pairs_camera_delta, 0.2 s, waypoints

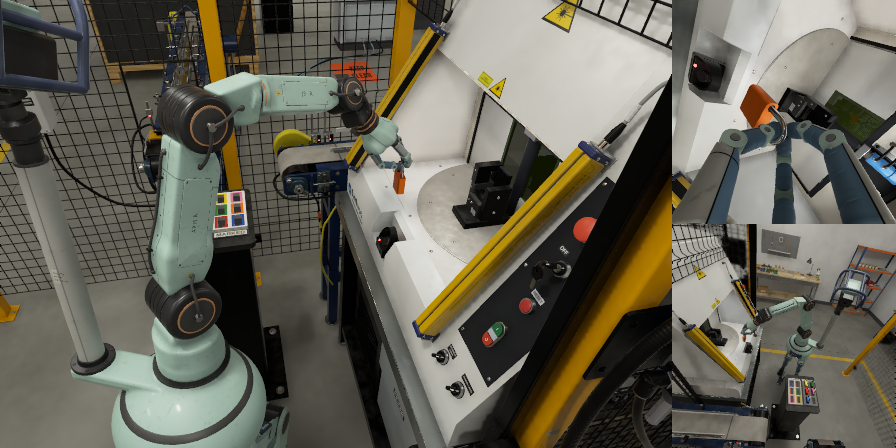R 171 -155 1134, 62 50 60, 76 -58 -30, 3, tips 0 -11 147, 8 5 146, -8 4 146. Base. Camera 929, 2 -77 -64

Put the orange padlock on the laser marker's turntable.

position x=+48 y=+4 z=-3 rotation rx=+0.6 ry=+2.7 rz=-3.3 grip=-3 thumb thumb_x=+0 thumb_y=+4 thumb_z=-1 index index_x=-2 index_y=-2 index_z=-1 middle middle_x=+2 middle_y=-1 middle_z=-1 | base forward=+0 left=+0 turn_left=+0.0
